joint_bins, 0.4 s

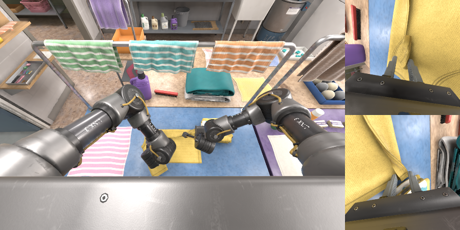R joints 64 20 -125 106 -33 -74 66, 453 -148 896, 64 -1 -77, 77 -1 64, 30. L joints 67 -13 -144 103 -83 -65 142, 395 86 899, 64 -1 -77, -77 1 -64, 30. Torso joints 945. Base. Head 0 58. Camera 119 0 1627, 53 0 -85, 0 -100 0

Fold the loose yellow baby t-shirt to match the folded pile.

102 143 188 132 61 144 135 70 137 140 142 144 155 147 93 70 128 128 128 128 128 128
